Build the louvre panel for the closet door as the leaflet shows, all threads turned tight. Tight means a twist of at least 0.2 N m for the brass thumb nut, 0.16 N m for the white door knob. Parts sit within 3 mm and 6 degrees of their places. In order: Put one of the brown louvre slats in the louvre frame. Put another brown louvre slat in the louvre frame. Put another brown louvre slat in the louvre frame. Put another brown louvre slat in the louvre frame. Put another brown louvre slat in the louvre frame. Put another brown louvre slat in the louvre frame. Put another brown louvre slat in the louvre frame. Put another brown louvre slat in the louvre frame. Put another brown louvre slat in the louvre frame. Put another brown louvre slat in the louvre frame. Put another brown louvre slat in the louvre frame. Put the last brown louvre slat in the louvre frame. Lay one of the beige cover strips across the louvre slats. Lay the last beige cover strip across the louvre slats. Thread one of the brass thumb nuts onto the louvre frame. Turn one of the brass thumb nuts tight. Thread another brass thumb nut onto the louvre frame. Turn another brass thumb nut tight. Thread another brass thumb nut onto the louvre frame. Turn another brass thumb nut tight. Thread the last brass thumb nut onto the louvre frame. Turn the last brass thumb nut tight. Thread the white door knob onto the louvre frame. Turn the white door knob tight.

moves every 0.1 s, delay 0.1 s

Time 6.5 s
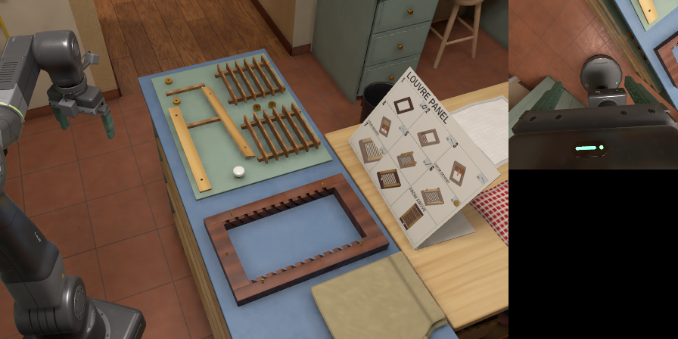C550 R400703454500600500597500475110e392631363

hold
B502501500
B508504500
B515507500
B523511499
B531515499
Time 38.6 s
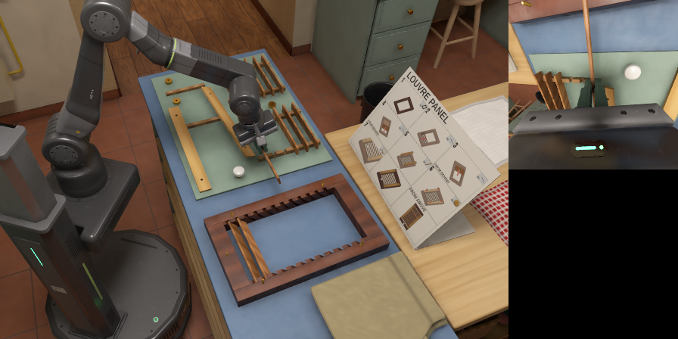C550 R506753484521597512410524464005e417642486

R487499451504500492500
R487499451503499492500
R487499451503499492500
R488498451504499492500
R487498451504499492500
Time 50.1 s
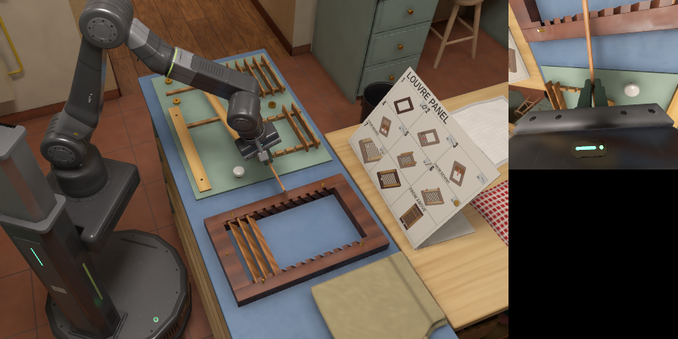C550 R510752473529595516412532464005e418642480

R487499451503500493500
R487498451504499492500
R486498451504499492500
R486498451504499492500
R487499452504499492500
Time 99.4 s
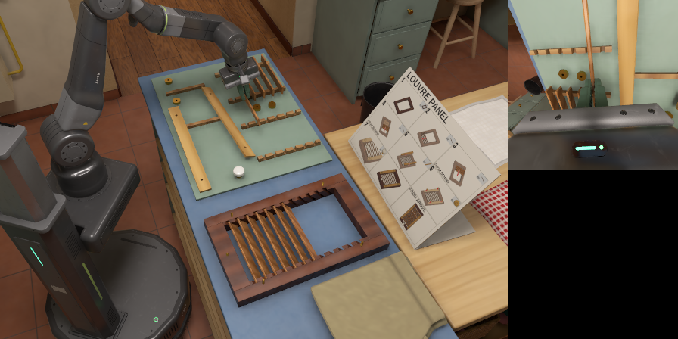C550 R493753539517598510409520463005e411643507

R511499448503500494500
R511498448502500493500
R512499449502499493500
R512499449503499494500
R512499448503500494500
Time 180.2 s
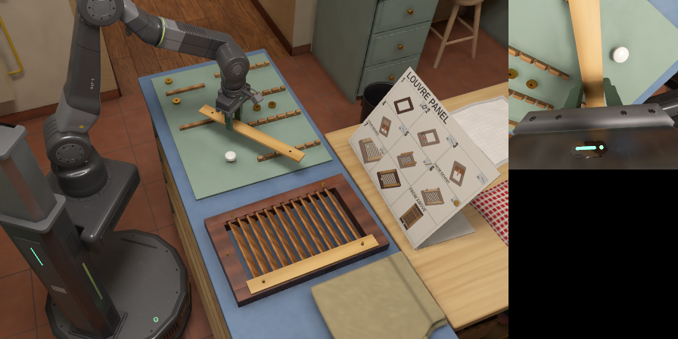C550 R485753509498600501447500415035e410641498

R512498457499482500500
R511498457499482500500
R511498458500482500500
R511498458500481501500
R512497457499481501500
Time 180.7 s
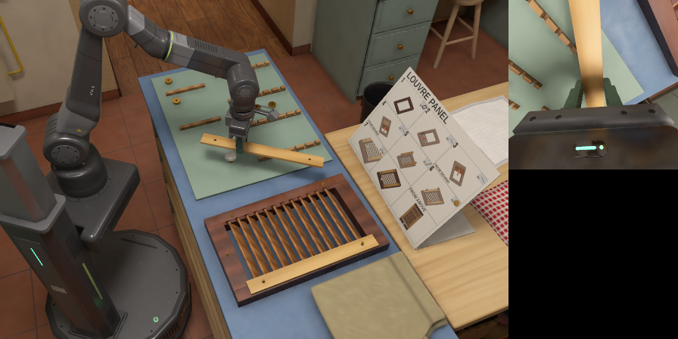C550 R491752485497600501479500402035e415642490

R512498457500482500500
R511498458500482500500
R511498458500482500500
R512498458500482500500
R512499458500482500500
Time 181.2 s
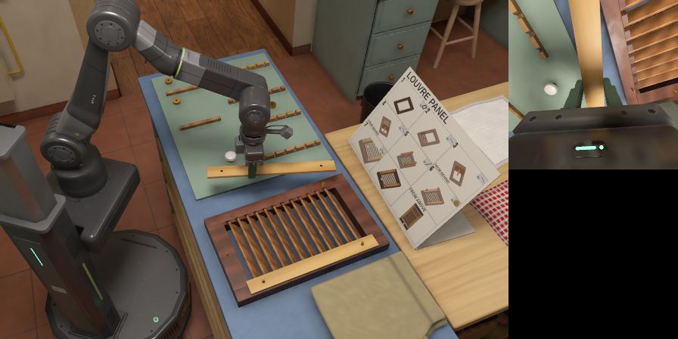C550 R497752464496600500511500401035e422645481

R511504461499483500500
R509510466499485500500
R505518479500491500500
R501521492500496500500
R500513499
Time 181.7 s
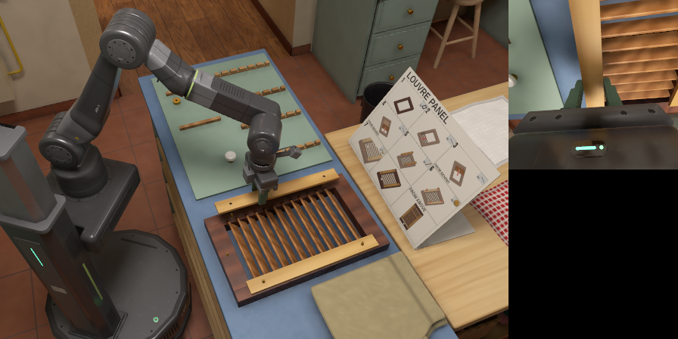C550 R503758445495600499538501408035e430650473

R499504501
hold
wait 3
R500499501
hold
hold
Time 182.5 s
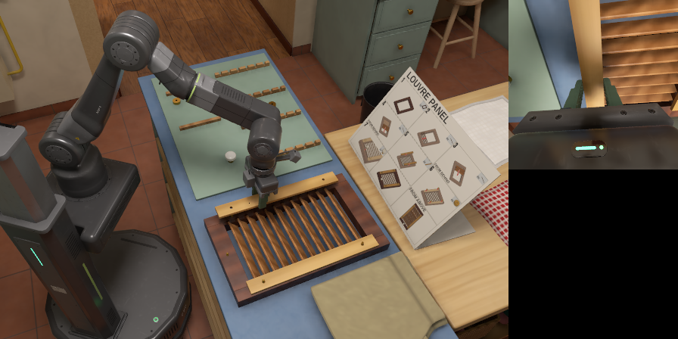C550 R503760445495600499539500408035e432651473

R499499501
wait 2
R500500501500500499500
R500502501
R500504501
R500505501
R499504501
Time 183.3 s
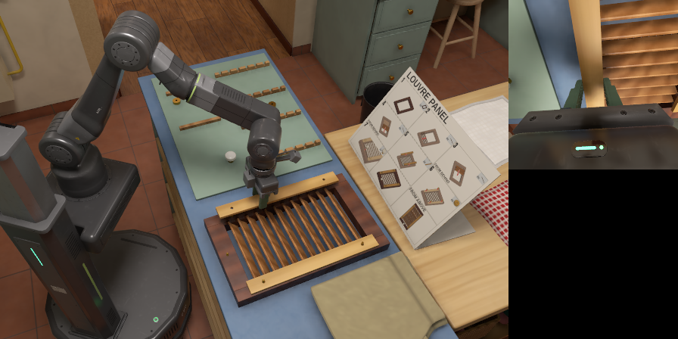C550 R503761445496600499539500408035e432652473

R499504501
R499505501500501499500
R499505500500501498500
R499505500500500498500
R499505500501500498500
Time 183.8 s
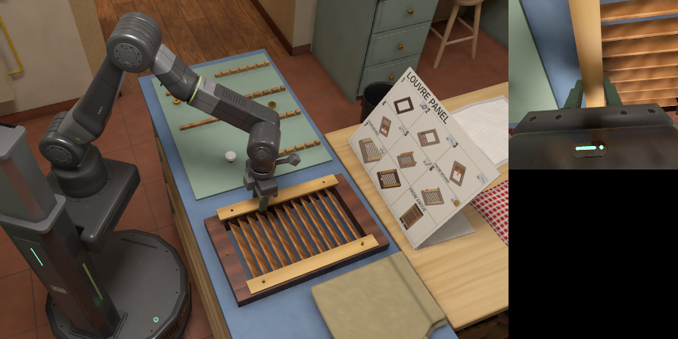C550 R503764445497600499538500407035e433652472

R499505501501500498500
R499505501501500498500
R499505501
R499505501
hold
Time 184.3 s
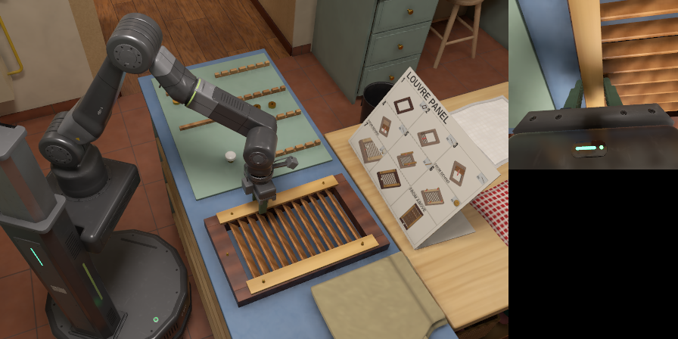C550 R503767445500600500538500407035e434653472

hold
R499499500
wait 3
R499500501500500500510
R499500501500500500509
hold
hold
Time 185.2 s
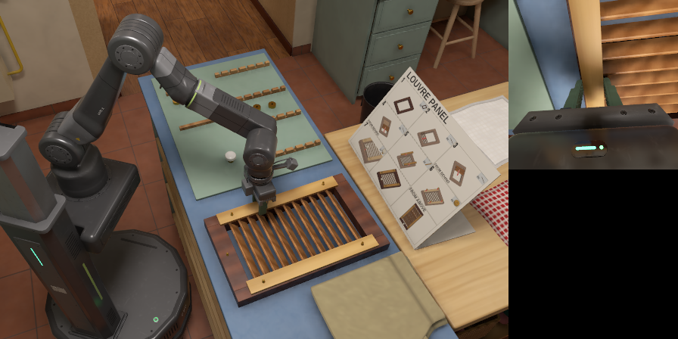C550 R503768445500600500538500407035e434653472

hold
hold
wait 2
R500482500
R500466500
R499463501
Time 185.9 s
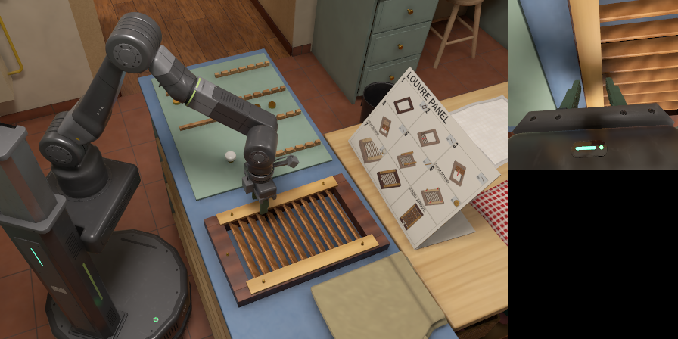C550 R504763445500600500538500407044e433652472

R499470501
R499482501
hold
hold
hold
B497498500
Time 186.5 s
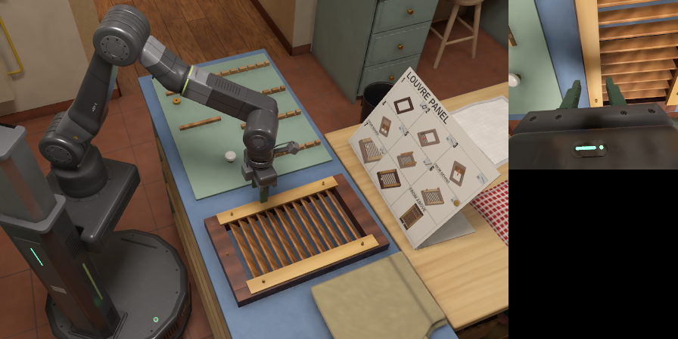C550 R503753445500600500538500407044e427648473

B489492500
B477483501
B466474501
R500500497 B458468501
B454465501
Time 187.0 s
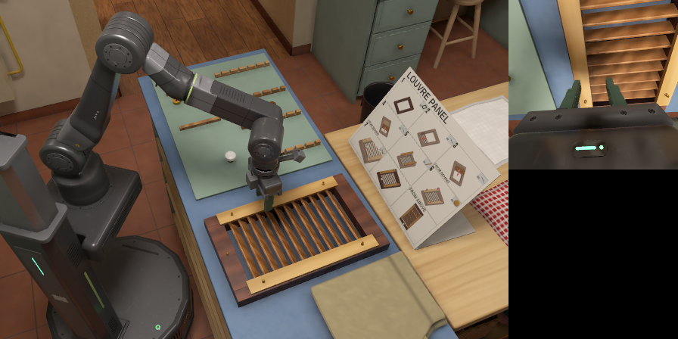C550 R507753436500600500538500408044e431648463

B453466501
B457468501
B464473501
B474480501
B485489501
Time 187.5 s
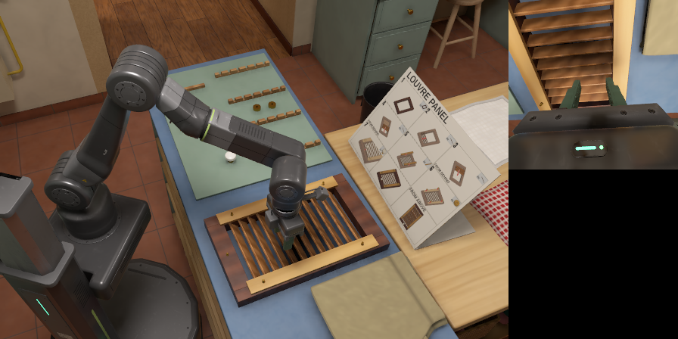C550 R519753408500600500538500408044e442648436

hold
hold
hold
hold
hold
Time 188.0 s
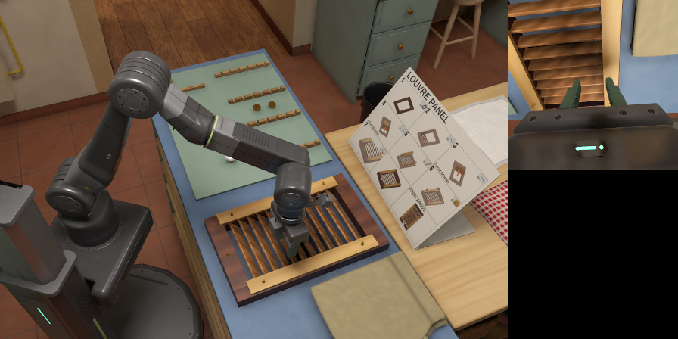C550 R520753405500600500539500408044e444648432

hold
hold
R497500520500495500497
R494501540500489500497
R493502552500486500500
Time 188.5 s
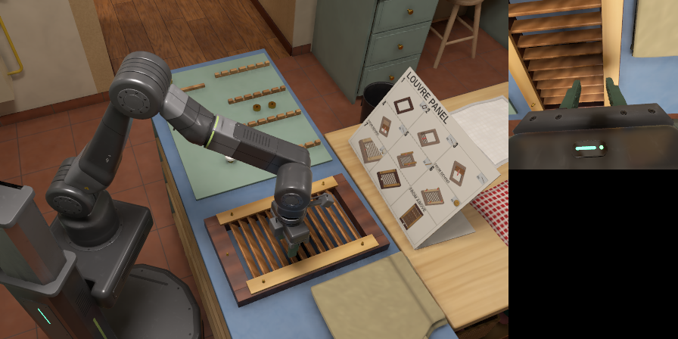C550 R520753405500600500539500408044e443648433

R492503554500485500500
R492503555500485500500
R492502556500485500500
R492502556501485500500
R492502556501485500500
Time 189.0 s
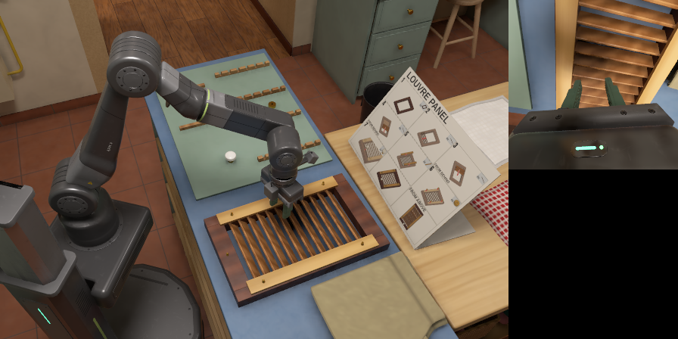C550 R516755436500600499565500424041e439645445

R492502555500485500500
R492502555500485500500
R492502555501485500500
R493502555501485500500
R493503556501485500500
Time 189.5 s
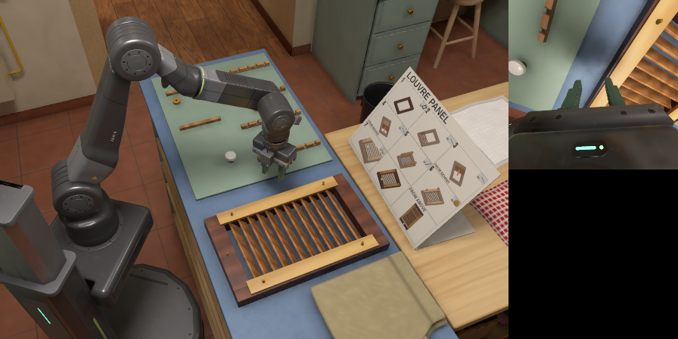C550 R512756467500600500584500445041e436645457

R492503556501485500500
R492502555500485500500
R492502555500485499500
R492503555501485500500
R492502554501485500500
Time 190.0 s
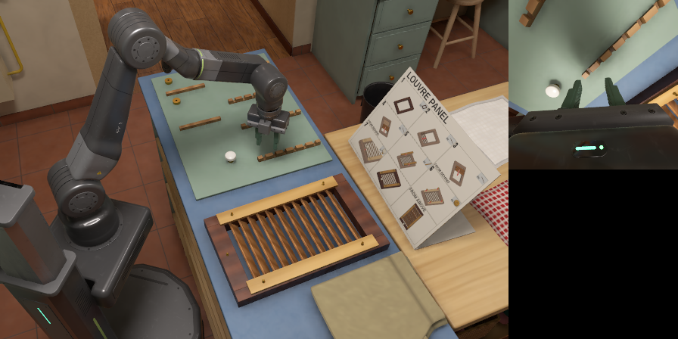C550 R509758497500600499596500471041e436649471

R492502554500485500500
R492502555500484500500
R492502555501485500500
R492502554501485500500
R492502553501485500500
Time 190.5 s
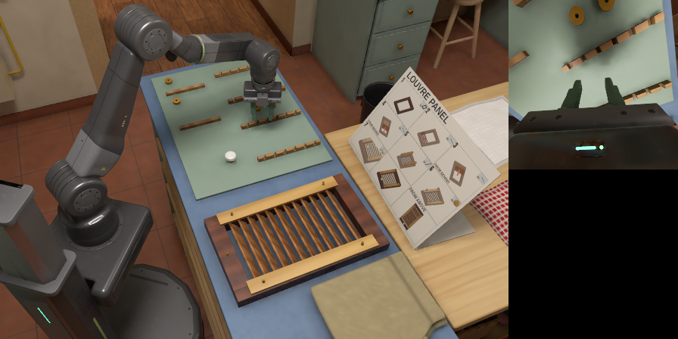C550 R505760528500600500600500500041e436655486

R492503551501486500500
R493507540501489500500
R495510527500492500500
R498507513
hold
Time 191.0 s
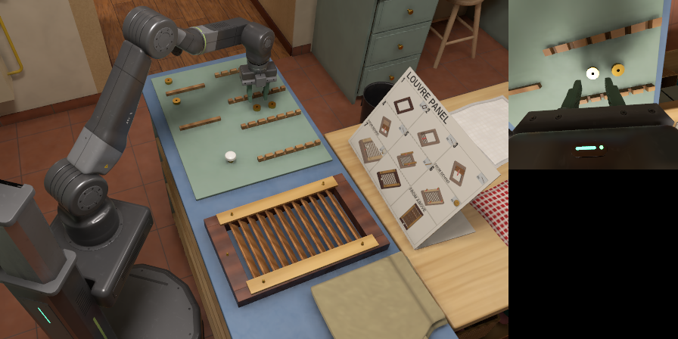C550 R502763552500600499597501523041e436665499

R499499499501500499500
hold
hold
hold
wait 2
R498498498
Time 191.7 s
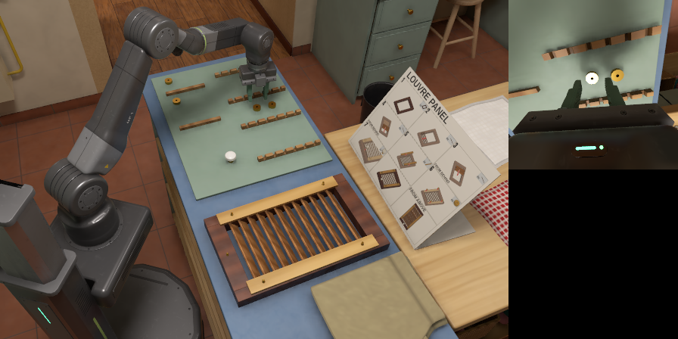C550 R502764553500600500597500524041e436665500

hold
R499499499
hold
hold
R498510498500498500500
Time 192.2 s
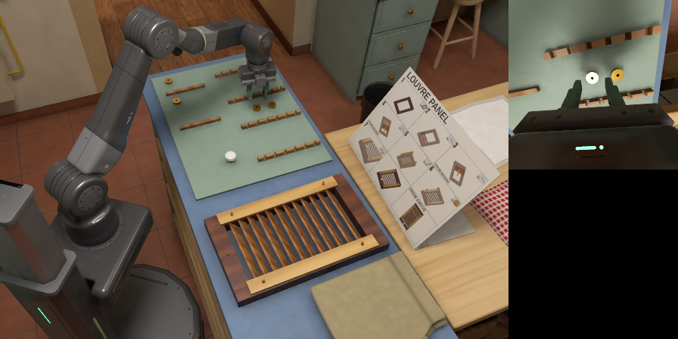C550 R502764552500600500597500524041e436665500

R498520497500496500500
R498523497
R499518498500499500460
R499511499
hold
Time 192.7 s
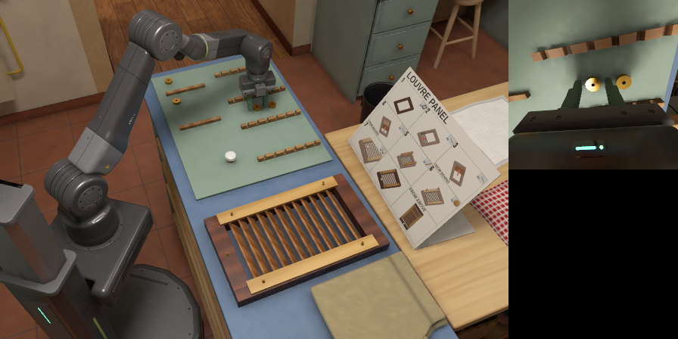C550 R502774551500600500596500527040e438668502

hold
hold
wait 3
R499481499
R499462499500499500500
R500451495500498500500
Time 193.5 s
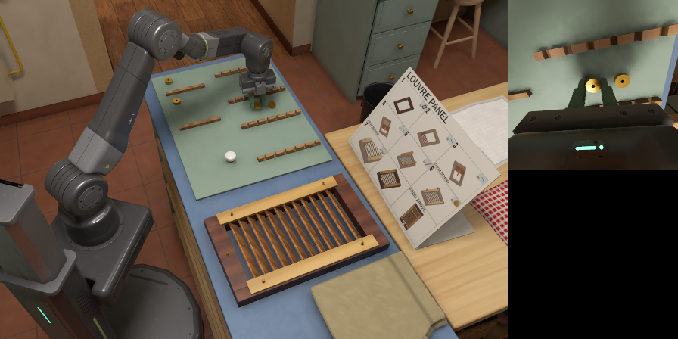C550 R502769552500600500596500527025e438667501

R504453489500496500500
R512465476500490500500
R520481463500484500500
R524493456500482500500
R524498453500481500500
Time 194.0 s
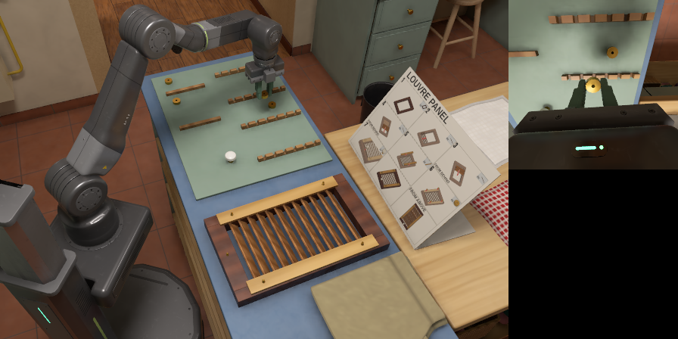C550 R509751539500600500590500545025e436659492

R524500453500480500500
R524500453500480500500
R524501454500480500500
R524500454500480499500
R524500453499480499500
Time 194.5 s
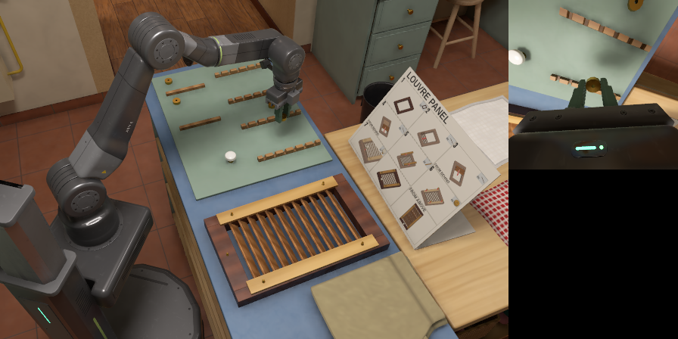C550 R522752514499600501567500574025e443657481

R524500453499480500500
R524501454500480500500
R524500454500480500500
R524500453500480499500
R525500454500481499500
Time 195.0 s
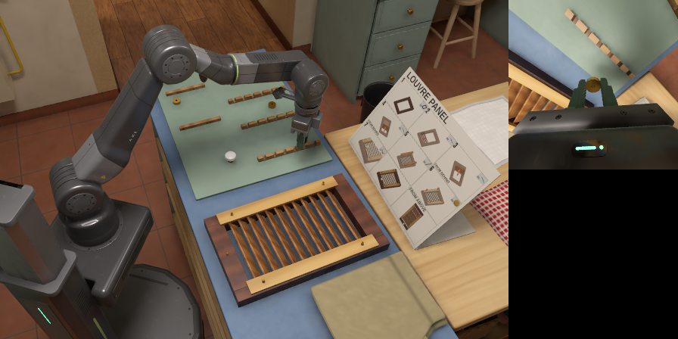C550 R536752489499600500535500594025e451659470

R524500454500481500500
R523500456500481500500
R518500464500484500500
R513500474500489499500
R506499486499494499500
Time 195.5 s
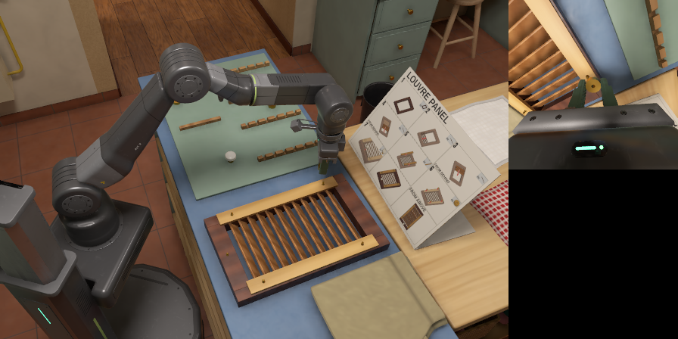C550 R548753467499600500503500600025e460664460

hold
hold
hold
hold
R499512500501500500500
